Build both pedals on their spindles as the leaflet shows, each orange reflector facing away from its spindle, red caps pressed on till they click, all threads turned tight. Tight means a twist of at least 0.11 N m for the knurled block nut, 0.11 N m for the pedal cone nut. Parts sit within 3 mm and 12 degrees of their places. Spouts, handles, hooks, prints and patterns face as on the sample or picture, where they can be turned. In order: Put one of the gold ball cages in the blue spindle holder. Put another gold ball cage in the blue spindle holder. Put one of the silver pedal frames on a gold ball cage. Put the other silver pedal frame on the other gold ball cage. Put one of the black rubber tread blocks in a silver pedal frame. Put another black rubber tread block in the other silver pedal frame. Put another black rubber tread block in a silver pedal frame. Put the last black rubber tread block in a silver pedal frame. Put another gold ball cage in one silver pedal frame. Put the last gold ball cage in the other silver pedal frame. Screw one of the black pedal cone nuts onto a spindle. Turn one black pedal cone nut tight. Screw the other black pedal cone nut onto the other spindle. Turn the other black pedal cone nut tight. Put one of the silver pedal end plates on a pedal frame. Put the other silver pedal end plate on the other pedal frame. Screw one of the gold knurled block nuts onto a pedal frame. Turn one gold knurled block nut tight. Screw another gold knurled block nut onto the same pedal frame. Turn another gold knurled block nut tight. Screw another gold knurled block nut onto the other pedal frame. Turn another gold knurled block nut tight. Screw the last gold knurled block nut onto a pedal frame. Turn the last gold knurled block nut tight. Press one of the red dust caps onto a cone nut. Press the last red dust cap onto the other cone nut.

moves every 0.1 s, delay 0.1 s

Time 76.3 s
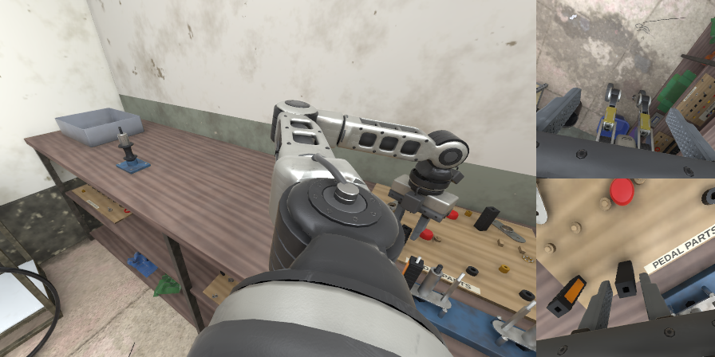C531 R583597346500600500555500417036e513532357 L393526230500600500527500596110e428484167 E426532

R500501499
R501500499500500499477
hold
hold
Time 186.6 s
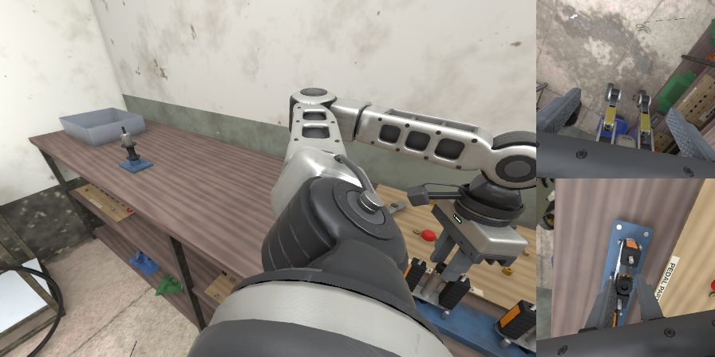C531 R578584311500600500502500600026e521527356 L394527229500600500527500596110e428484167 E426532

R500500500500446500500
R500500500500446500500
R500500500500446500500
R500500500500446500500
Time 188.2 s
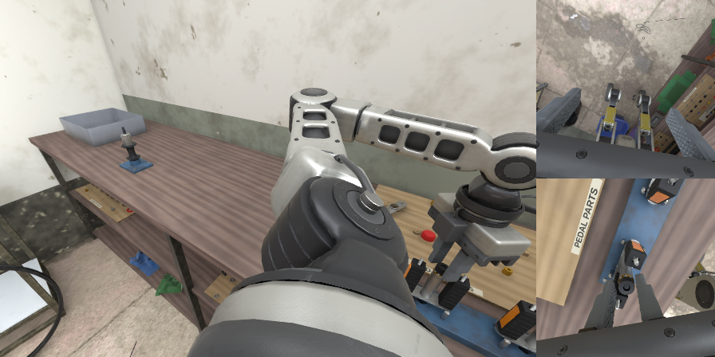C531 R578585312500600500523500403026e521527356 L393527229500600500527500596110e428484167 E426532

R500500500500446500500
R500500500500446500500
R500500500500446500500
R500500500500446500500
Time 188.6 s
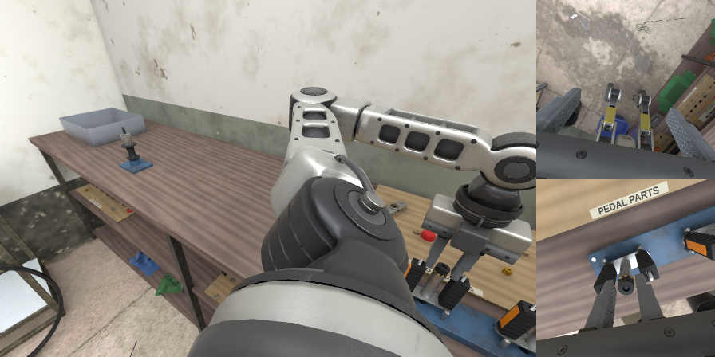C531 R578585312500600500587500451026e521526356 L393527229500600500527500596110e428484167 E426532

R500500500500446500500
R500500500500446500500
R500500500500450500500
R500500500500469500500
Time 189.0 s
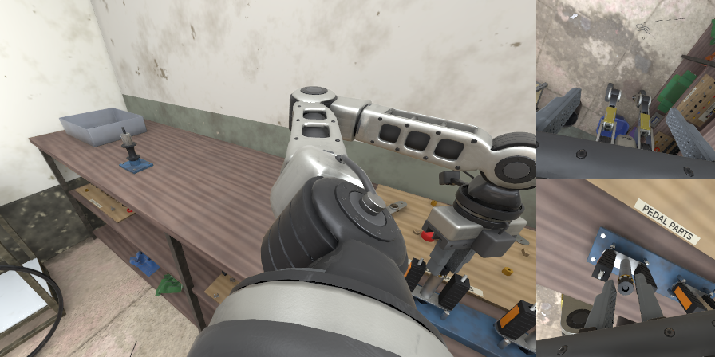C531 R578585312500600500596500529026e521526356 L393527229500600500527500596110e428484167 E426532

R500500500500489500500
hold
R500500500500500500485
hold
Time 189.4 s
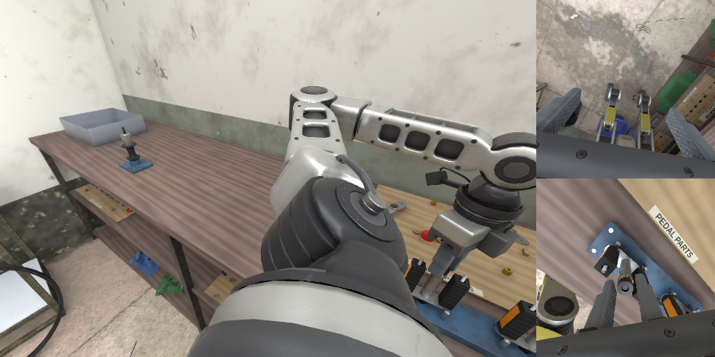C531 R578585312500600500593500538025e521526356 L393527229500600500527500596110e428484167 E426532

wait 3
R501500500500500500490
hold
hold
R501500500500523500500
R501500500500546500500
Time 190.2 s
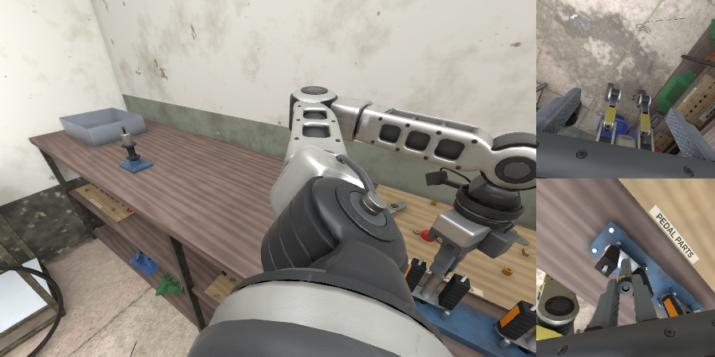C531 R578585311500600500593500538018e521526356 L394527229500600500527500596110e428484167 E426532

R501500500500554500500
R500500500500554500500
R500500500500554500500
R500500500500554500500
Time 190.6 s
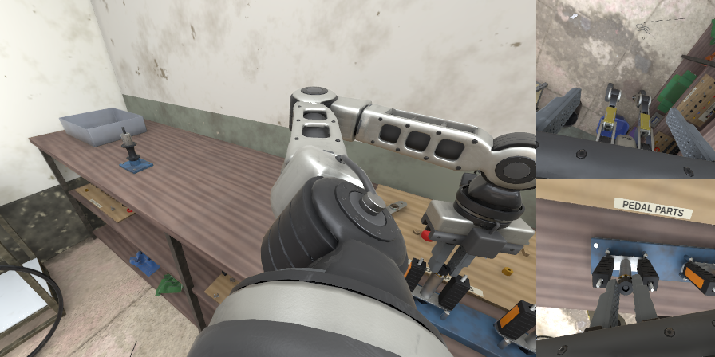C531 R578585311500600500593500464018e521526356 L394527229500600500527500596110e428484167 E426532

R500500500500554500500
R500500500500554500500
R500500500500554500500
R500500500500554500500
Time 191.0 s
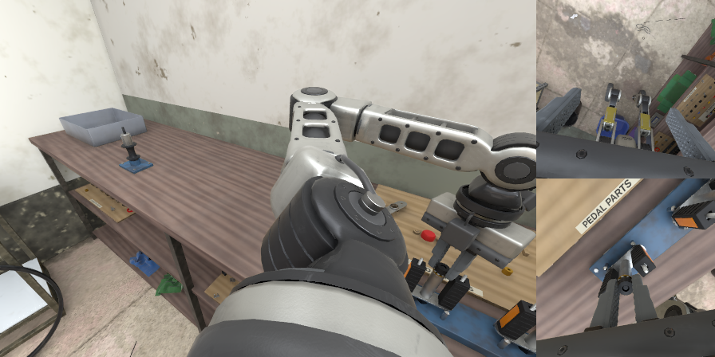C531 R578585311500600500537500407018e521526356 L394527229500600500527500596110e428484167 E426532

R500500501500554500500
R500500501500554500500
R500500501500554500500
R500500501500554500500
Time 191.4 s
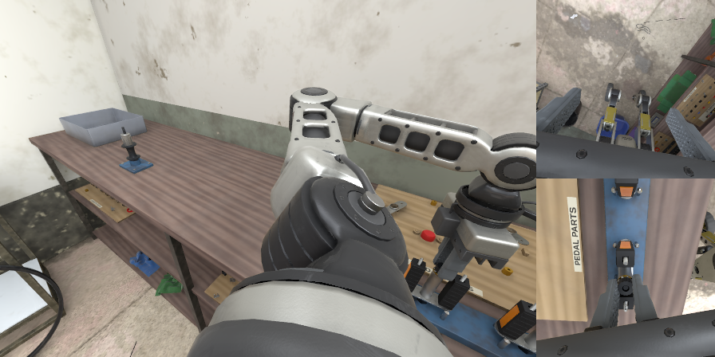C531 R578585311500600500457500410018e521527356 L393527229500600500527500596110e428484167 E426532

R500500501501554500500
R500500501501554500500
R500500502500554501500
R500500502500554500500
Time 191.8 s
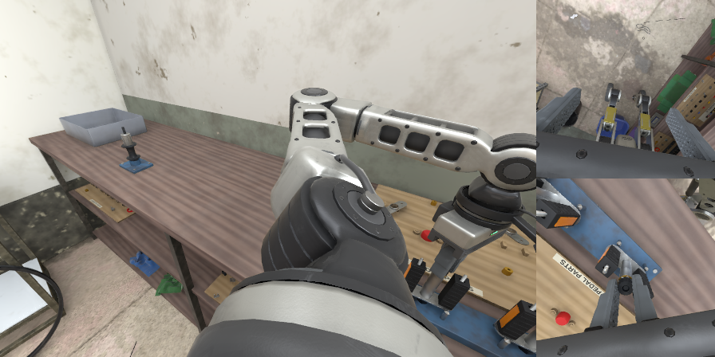C531 R578585311500600500402500480018e521527356 L393527229500600500527500596110e428484167 E426532

R500500502501554500500
R501500502501554500500
R501500502500554500500
R501500502500554500500
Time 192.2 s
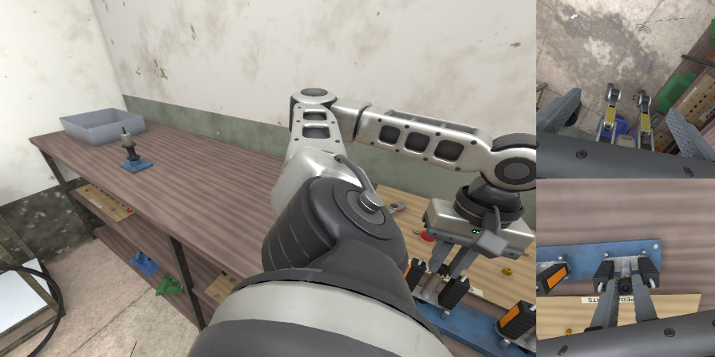C531 R578585311500600500419500559018e521527356 L393527229500600500527500596110e428484167 E426532

R501500502501554500500
R501500501501554500500
R501500501500554500500
R501500501500550500510
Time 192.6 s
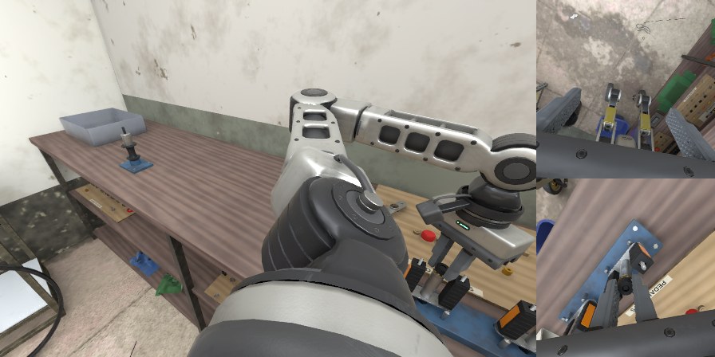C531 R578585311500600500478500598018e521527356 L394527229500600500527500596110e428484167 E426532

R501500501500531500508
R501500501500511500500
hold
hold
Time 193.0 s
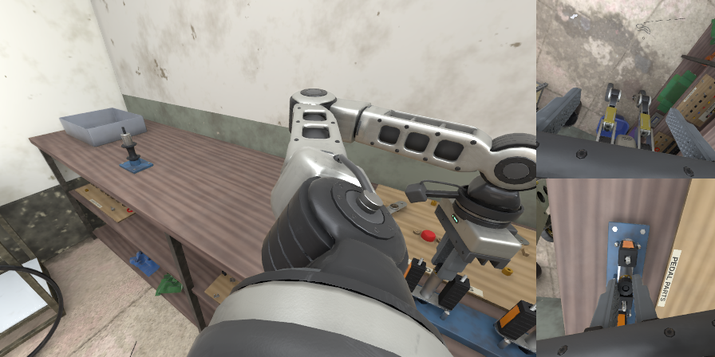C531 R578585311500600500527500596025e521527356 L394527229500600500527500596110e428484167 E426532

hold
R500500499500496500500
R500500500500477500500
R500500500501457500500
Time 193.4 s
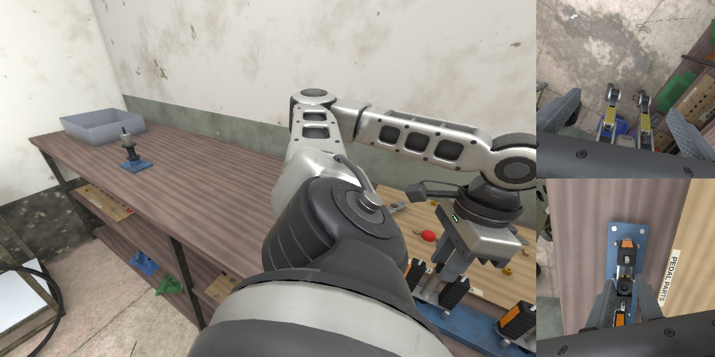C531 R578585311500600500519500598026e521527356 L393527229500600500527500596110e428484167 E426532

R500500500501448500500
R500500500500446499500
R500500500500446499500
R500500500500446500500
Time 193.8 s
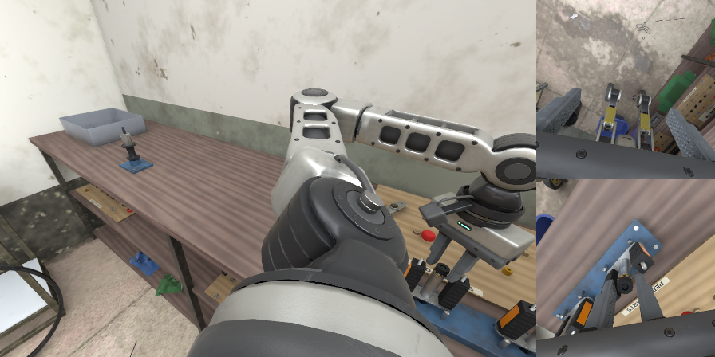C531 R578585312500600501453500588026e521527356 L394527229500600500527500596110e428484167 E426532

R500500500499446500500
R500500500500446500500
R500500500500446500500
R500500500500446499500
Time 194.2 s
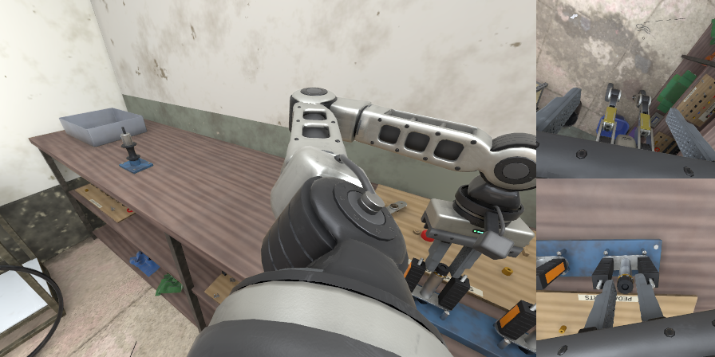C531 R578585312500600500401500516026e521527356 L393527229500600500527500596110e428484167 E426532

R500500500500446500500
R500500500500446500500
R500500500500446500500
R500500500500446500500
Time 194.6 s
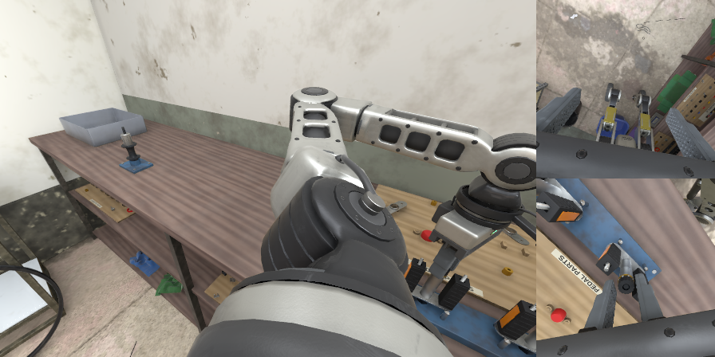C531 R578585312500600500422500438026e521526356 L394527229500600500527500596110e428484167 E426532

R500500500500446500500
R500500500500446499500
R500500500500446499500
R500500500500446500500e501504500
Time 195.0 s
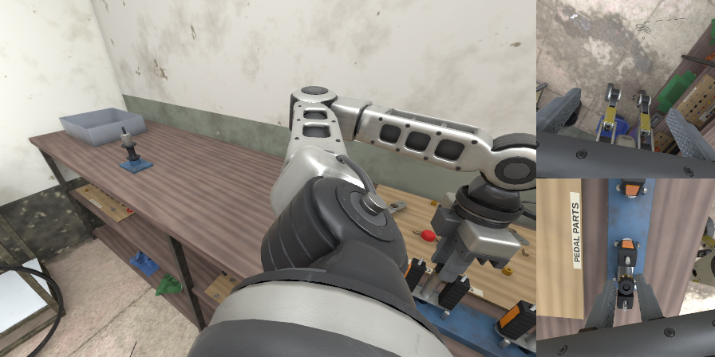C531 R578585311500600500482500402026e521526356 L394527229500600500527500596110e428484167 E426532

R500500500500446500500
R500500500500446500500
R500500500500446500500
R500500500500446500500
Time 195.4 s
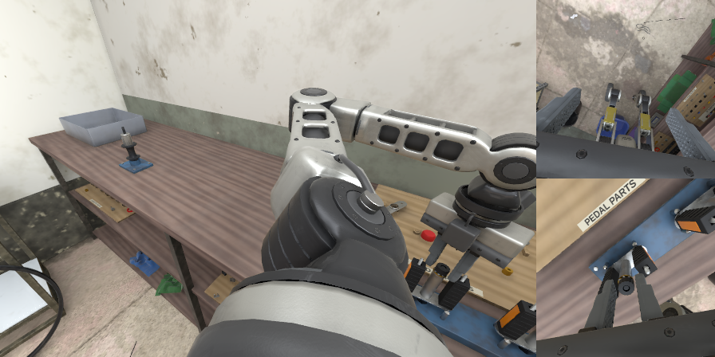C531 R578585311500600500560500420026e521527356 L393527229500600500527500596110e428484167 E426532

R500500500500446500500
R500500500500446500500
R500500500500446500500
R500500500500449500500
